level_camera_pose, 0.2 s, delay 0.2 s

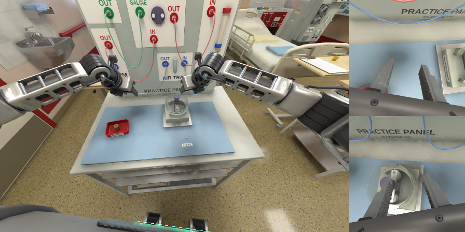R 65 330 463, -23 79 57, 93 0 38, 52. L -207 337 448, 11 83 55, 98 0 -20, 44. Base. Head 6 48. Camera 534, 0 75 66, 100 0 0
R516583366477579557593500538052 L448584362511583555598500480044 B500500500 E500500

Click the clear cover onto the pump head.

R538577366477579557593500538052
